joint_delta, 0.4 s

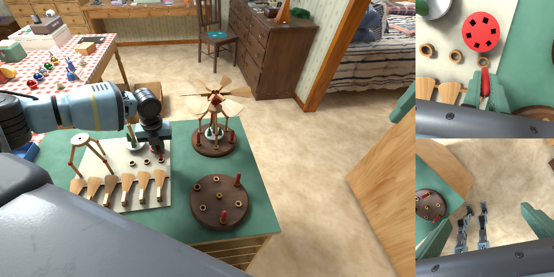R joints 126 41 -91 89 -73 103 -129, 490 -234 407, 0 0 -100, 0 -100 0, 110. L joints 88 57 -92 90 81 -75 65, 486 369 80, 0 0 -100, 50 -87 0, 13. Torso joints 490. Base. Camera 124 31 615, 65 26 -71, 38 -93 0

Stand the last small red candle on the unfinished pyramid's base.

L510463513621472452592487 B500500500
